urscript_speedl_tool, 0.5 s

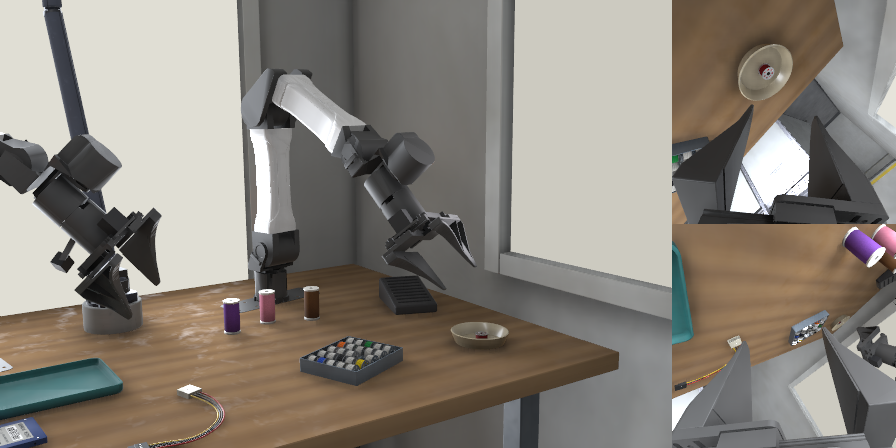R -294 270 1040, 69 72 8, 33 -42 85, 75. L 185 268 1137, 51 75 -43, 72 -64 -26, 60. Camera 376, 0 16 99, 100 2 0

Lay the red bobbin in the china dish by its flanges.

speedl(in_tool([0.000, 0.000, 0.000, 0.00, 0.00, 0.00]), a=5) # right
rq_move(0) # right
speedl(in_tool([0.002, -0.007, -0.001, 0.03, 0.01, 0.00]), a=5) # left
rq_move(51) # left
